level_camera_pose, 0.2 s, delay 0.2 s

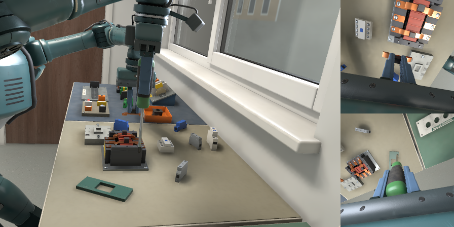R -35 131 591, 0 100 1, 2 1 -100, 29. L -81 271 887, 0 100 0, -97 0 -24, 13. Base. Camera 402, 4 29 96, 99 -12 0
R491533398500600501502501400029 L480568472500600500403500476013 B500500500

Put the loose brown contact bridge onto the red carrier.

R491533398500600501502501400000 L478573453500600500403500475009
